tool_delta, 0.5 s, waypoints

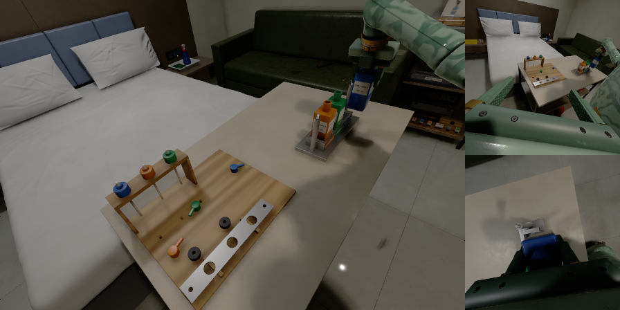R 388 324 655, 19 96 21, 73 0 -68, 51. L -18 84 -228, -25 35 90, 97 6 25, 110. Base. Camera 509, -8 67 74, 99 12 0

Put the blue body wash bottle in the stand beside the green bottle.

R491459524501500500494 L500500500 B500500500
